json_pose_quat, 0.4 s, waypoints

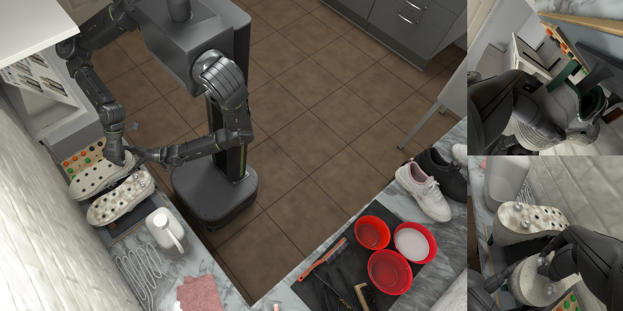R 396 3 185, -6 1 -100, 79 61 -5, 5, tips 7 26 104, 14 49 105, 5 38 53, -8 35 47, -18 35 43. L 390 -30 125, 100 -4 7, 4 100 0, 66, tips 12 7 104, 18 -69 106, 4 -73 106, -10 -75 103, -22 -71 92. Base. Camera 463 710 1271, -32 -37 -87, -76 65 0
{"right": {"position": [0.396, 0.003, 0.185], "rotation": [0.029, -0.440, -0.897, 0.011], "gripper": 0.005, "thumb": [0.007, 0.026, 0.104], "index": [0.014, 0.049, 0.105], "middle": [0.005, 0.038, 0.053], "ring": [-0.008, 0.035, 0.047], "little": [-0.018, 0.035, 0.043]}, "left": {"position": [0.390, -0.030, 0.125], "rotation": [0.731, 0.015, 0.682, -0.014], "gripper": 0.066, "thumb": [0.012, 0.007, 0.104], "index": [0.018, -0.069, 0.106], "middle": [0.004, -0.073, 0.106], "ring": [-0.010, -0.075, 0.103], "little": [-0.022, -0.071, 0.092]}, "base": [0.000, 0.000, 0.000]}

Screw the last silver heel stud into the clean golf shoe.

{"right": {"position": [0.396, 0.002, 0.185], "rotation": [0.029, -0.440, -0.897, 0.013], "thumb": [0.007, 0.025, 0.104], "index": [0.014, 0.050, 0.105], "ring": [-0.008, 0.035, 0.048]}, "left": {"position": [0.391, -0.030, 0.125], "rotation": [0.731, 0.013, 0.682, -0.014], "gripper": 0.051, "thumb": [0.010, -0.026, 0.106], "index": [0.018, -0.050, 0.103], "middle": [0.004, -0.059, 0.104], "ring": [-0.009, -0.070, 0.103], "little": [-0.023, -0.067, 0.093]}}
